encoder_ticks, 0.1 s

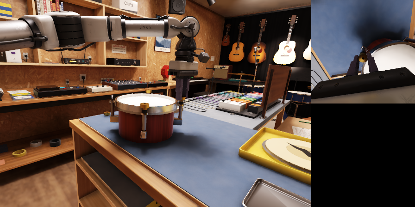R joints -22 106 95 60 -106 -94 -127, 880 -92 151, 0 -1 -100, -100 0 0, 24. Torso joints 585. Base. Camera 394 -431 263, 70 67 -24, 70 -71 5
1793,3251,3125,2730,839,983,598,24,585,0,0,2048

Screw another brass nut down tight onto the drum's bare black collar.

1793,3254,3132,2730,833,986,679,0,586,0,0,2048
